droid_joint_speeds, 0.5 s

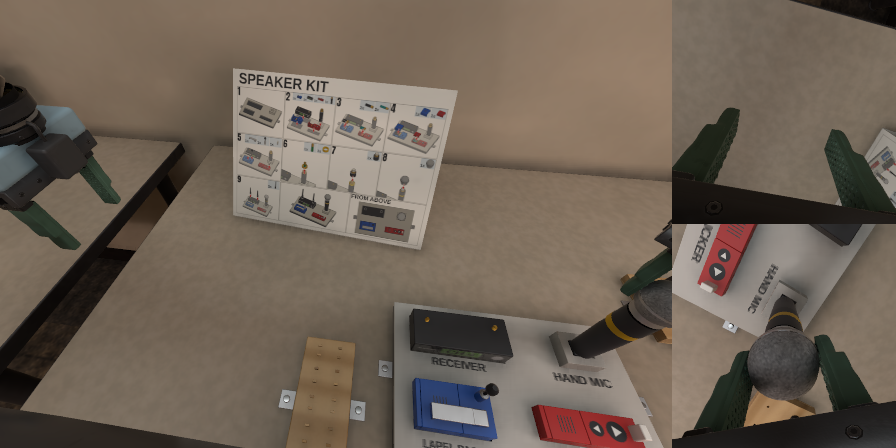R joints 124 72 -78 126 -80 102 -78, 396 -331 187, 0 0 -100, 73 68 0, 49. L joints 132 73 -84 120 102 -103 -42, 415 360 212, 0 0 -100, 100 0 0, 69. Torso joints 364. Base. Camera 207 10 482, 66 9 -75, 13 -99 0

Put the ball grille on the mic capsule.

[0.04, 0.01, -0.04, 0.00, 0.01, -0.02, 1.96, 0.65, 0.00, 0.00, 0.00, 0.00, 0.00, 0.00, 0.00, 0.37, 0.000, 0.000, 0.000, 0.000]
